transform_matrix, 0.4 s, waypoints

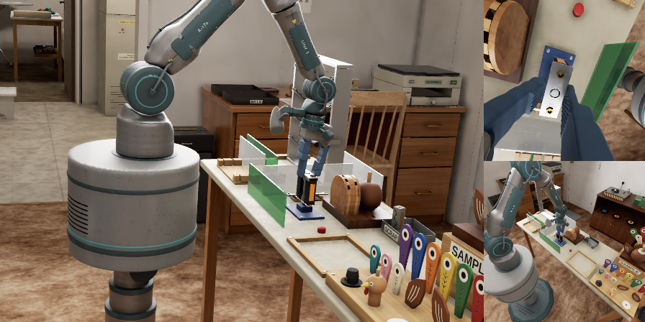R 469 -160 125, -10 4 -99, -93 35 11, 29. Base. Camera -861 -1468 658, 62 74 -26, 78 -63 7
matrix: -0.353 -0.930 -0.100 0.469 -0.936 0.351 0.036 -0.160 0.002 0.106 -0.994 0.125; gripper: 0.029
base: 0.000 0.000 0.000

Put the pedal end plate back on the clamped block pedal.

matrix: -0.353 -0.930 -0.100 0.469 -0.936 0.351 0.036 -0.160 0.001 0.106 -0.994 0.118; gripper: 0.024
